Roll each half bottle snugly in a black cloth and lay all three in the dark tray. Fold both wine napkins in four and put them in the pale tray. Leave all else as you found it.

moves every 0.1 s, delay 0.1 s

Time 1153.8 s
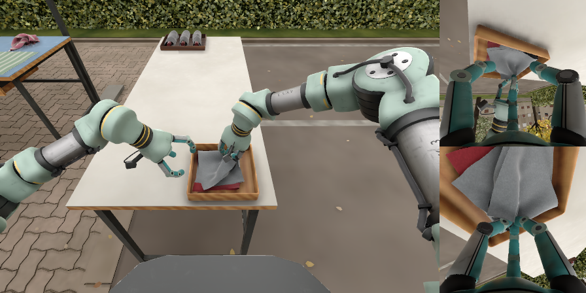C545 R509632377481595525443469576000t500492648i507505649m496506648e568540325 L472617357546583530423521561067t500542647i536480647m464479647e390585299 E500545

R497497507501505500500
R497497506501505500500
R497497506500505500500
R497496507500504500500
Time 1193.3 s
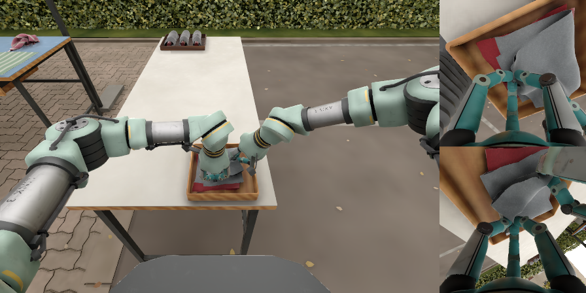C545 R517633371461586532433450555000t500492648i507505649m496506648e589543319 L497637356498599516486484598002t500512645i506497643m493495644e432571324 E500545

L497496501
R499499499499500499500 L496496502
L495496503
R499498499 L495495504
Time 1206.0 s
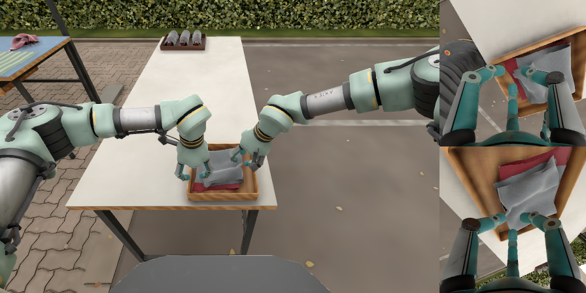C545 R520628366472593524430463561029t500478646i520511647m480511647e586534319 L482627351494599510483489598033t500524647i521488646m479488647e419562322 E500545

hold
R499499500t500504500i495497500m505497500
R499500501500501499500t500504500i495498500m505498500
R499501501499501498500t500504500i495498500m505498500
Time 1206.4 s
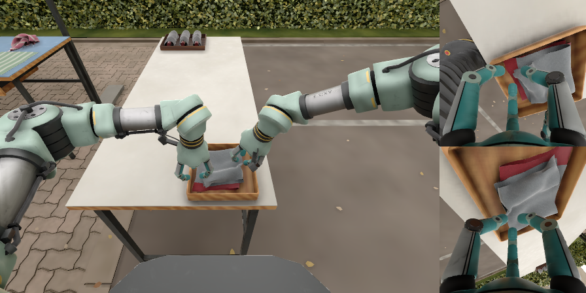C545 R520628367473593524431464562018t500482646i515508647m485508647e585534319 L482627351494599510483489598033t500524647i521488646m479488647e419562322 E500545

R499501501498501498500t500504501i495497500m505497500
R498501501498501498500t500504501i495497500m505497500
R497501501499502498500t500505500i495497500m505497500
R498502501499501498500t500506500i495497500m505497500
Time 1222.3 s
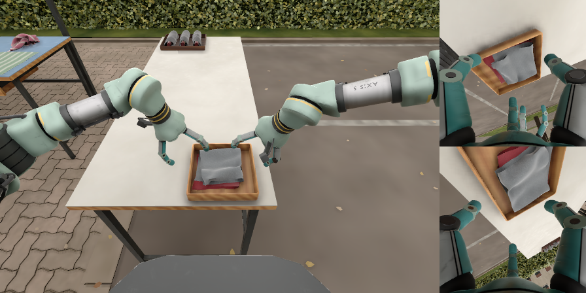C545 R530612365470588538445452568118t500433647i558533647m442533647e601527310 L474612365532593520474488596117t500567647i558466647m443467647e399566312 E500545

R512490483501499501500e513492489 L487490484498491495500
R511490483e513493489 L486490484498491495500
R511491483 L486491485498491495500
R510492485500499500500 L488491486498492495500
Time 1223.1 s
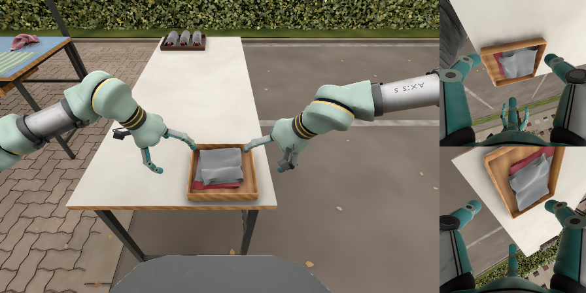C545 R537607356468587538445450567118t500433647i558533647m442534647e610523302 L466607356537590523455496589117t500567647i558466647m443467647e387568303 E500545

hold
hold
hold
hold
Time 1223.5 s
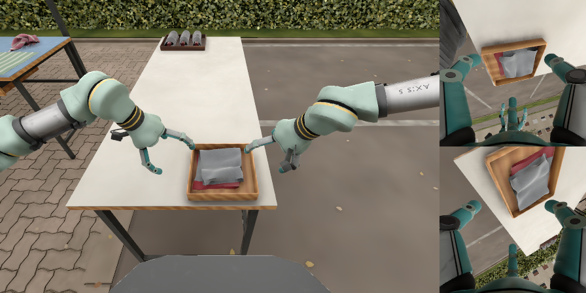C545 R537607355468587539445450567118t500433647i558533647m442534647e611523302 L466607356537590523454496589117t500567647i558466647m443467647e387568303 E500545

hold
hold
hold
hold
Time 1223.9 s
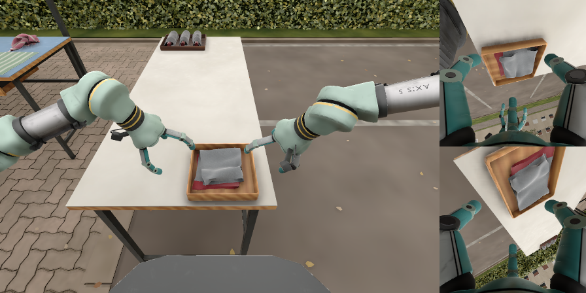C545 R537607355468587539445450567118t500433647i558533647m442534647e611523302 L466607356537590523454496589117t500567647i558466647m443467647e387568303 E500545

hold
hold
hold
hold
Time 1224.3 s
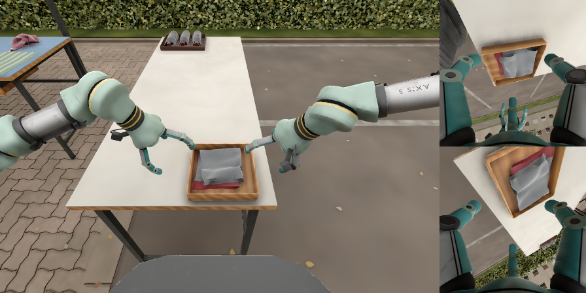C545 R537607355468587539445450567118t500433647i558533647m442534647e611523302 L466607356537590523454496589117t500567647i558466647m443467647e387568303 E500545

done
